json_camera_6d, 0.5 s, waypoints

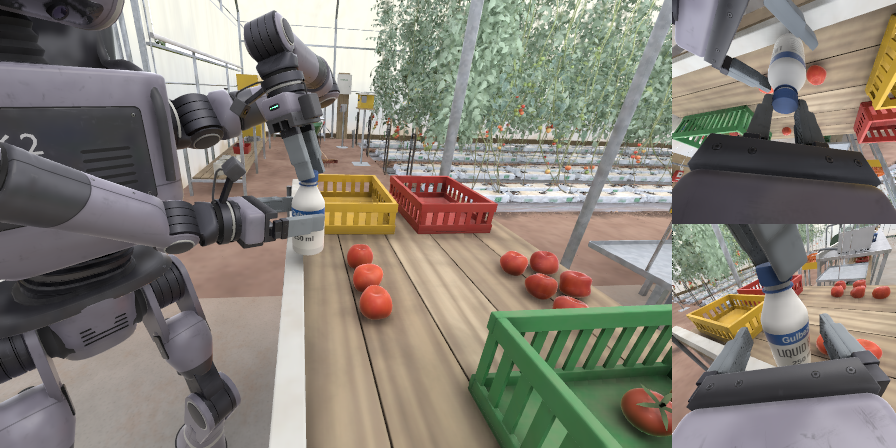R -64 -20 550, 78 -12 61, 61 35 -71, 94. L -44 -94 522, 28 92 27, 37 -36 85, 32. Camera 356, 4 -91 -40
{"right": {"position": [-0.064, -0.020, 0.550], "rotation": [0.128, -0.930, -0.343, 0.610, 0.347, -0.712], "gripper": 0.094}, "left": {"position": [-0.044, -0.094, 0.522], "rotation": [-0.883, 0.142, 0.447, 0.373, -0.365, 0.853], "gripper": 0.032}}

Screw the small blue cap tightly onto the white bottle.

{"right": {"position": [-0.060, -0.022, 0.554], "rotation": [0.128, -0.931, -0.342, 0.612, 0.346, -0.711], "gripper": 0.094}, "left": {"position": [-0.050, -0.093, 0.517], "rotation": [-0.884, 0.141, 0.447, 0.374, -0.362, 0.854], "gripper": 0.000}}
